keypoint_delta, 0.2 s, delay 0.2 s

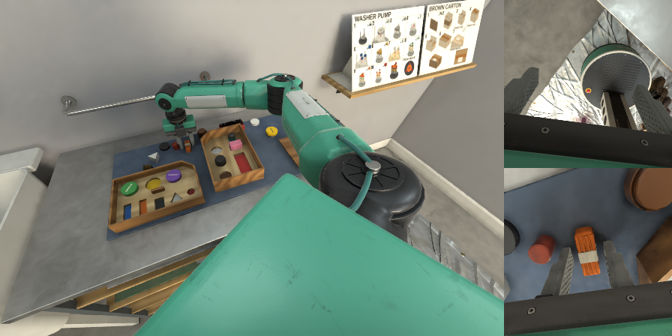R -272 533 574, 0 100 1, 96 0 27, 36. L -514 221 -58, 0 100 0, 64 0 76, 110. Base. Head -50 50. Camera 566, -1 77 64, 100 1 0

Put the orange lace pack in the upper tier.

R500499500527501507475501492 L500500500 B500500500
